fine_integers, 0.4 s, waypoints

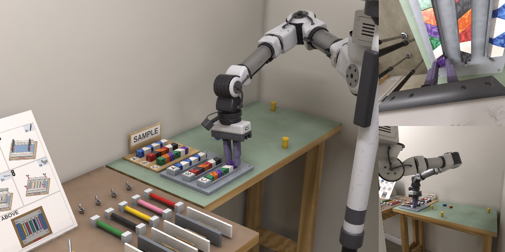R 500 231 40, -12 -4 -99, 96 26 -13, 19. Base. Camera -589 1162 701, 76 -54 -36, -57 -82 1
50022,23068,3958,-18597,-24315,1625,1893,0,0,0

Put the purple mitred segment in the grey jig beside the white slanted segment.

49793,23386,3399,-19079,-24926,64,1301,-4,-19,-1
